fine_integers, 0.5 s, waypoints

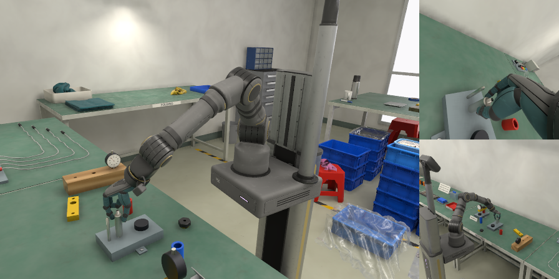R 582 91 887, 0 0 -100, 70 -71 0, 12, tips 14 22 105, 13 55 106, 5 38 58. Base. Camera 744 762 1324, -52 -79 -32, -84 54 3
58223,9141,88673,-29025,-11970,-68,1208,1400,2212,10505,1325,5547,10568,513,3812,5786,0,0,0

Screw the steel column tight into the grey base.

58224,9115,88673,-29029,-11964,-63,40,797,3617,10365,2077,4135,10277,511,3804,5698,-7,-5,-1
